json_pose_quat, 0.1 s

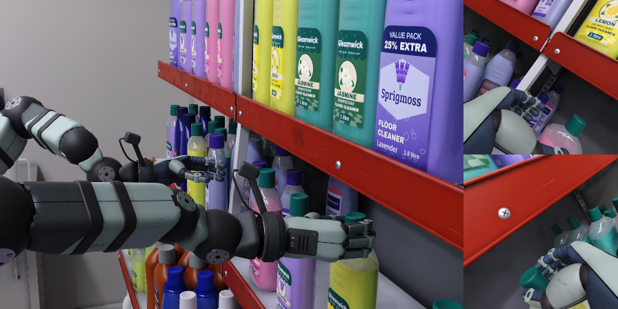R 710 -241 230, 86 50 -9, 50 -87 0, 26, tips 12 22 104, 17 60 105, 3 61 105, -10 62 102. L 602 102 218, 77 -63 -9, -64 -77 -4, 60, tips 13 -3 104, 18 -75 106, 3 -75 105, -11 -76 102. Camera 318 -917 513, 29 93 -24, 95 -30 1
{"right": {"position": [0.710, -0.241, 0.230], "rotation": [0.173, -0.714, -0.190, -0.651], "gripper": 0.026, "thumb": [0.012, 0.022, 0.104], "index": [0.017, 0.060, 0.105], "middle": [0.003, 0.061, 0.105], "ring": [-0.010, 0.062, 0.102]}, "left": {"position": [0.602, 0.102, 0.218], "rotation": [0.213, 0.690, -0.264, 0.639], "gripper": 0.060, "thumb": [0.013, -0.003, 0.104], "index": [0.018, -0.075, 0.106], "middle": [0.003, -0.075, 0.105], "ring": [-0.011, -0.076, 0.102]}}

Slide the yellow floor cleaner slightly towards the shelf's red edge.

{"right": {"position": [0.708, -0.241, 0.231], "rotation": [0.173, -0.713, -0.191, -0.652], "gripper": 0.011, "thumb": [0.017, 0.047, 0.094], "index": [0.017, 0.044, 0.101], "middle": [0.003, 0.054, 0.103], "ring": [-0.010, 0.059, 0.101]}, "left": {"thumb": [0.013, -0.004, 0.104], "ring": [-0.010, -0.076, 0.102]}}
